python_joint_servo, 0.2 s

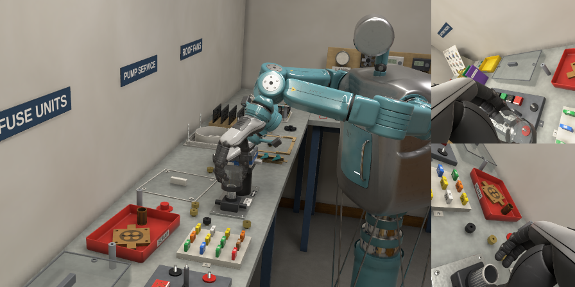R joints 107 0 -107 79 61 -68 84, 582 64 100, 1 -2 -100, 100 8 1, 36, tips 14 22 124, 24 72 125, 6 73 125. L joints 118 45 -96 74 68 -80 60, 662 360 252, 0 0 -100, -86 -50 0, 41, tips 15 -19 125, 24 -74 125, 6 -75 126. Torso joints 237. Base. Camera 953 1449 699, -21 -92 -32, -98 21 4
right.servo_j([1.876, -0.004, -1.862, 1.374, 1.068, -1.193, 1.469])
right.gripper.move(0.036)
right.move_thumb(0.014, 0.022, 0.124)
right.move_index(0.024, 0.072, 0.125)
right.move_middle(0.006, 0.073, 0.125)
left.servo_j([2.057, 0.780, -1.681, 1.300, 1.189, -1.396, 1.054])
left.gripper.move(0.041)
left.move_thumb(0.015, -0.019, 0.125)
left.move_index(0.024, -0.074, 0.125)
left.move_middle(0.006, -0.075, 0.126)
torso.move(0.237)
base.move(0.000, 0.000, 0.000)

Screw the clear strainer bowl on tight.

right.servo_j([1.963, 0.033, -1.824, 1.419, 1.148, -1.230, 1.427])
right.move_thumb(0.015, 0.021, 0.124)
right.move_index(0.024, 0.073, 0.125)
left.servo_j([2.056, 0.780, -1.681, 1.301, 1.188, -1.396, 1.056])
left.gripper.move(0.026)
left.move_thumb(0.017, -0.038, 0.121)
left.move_index(0.023, -0.065, 0.123)
left.move_middle(0.006, -0.066, 0.123)
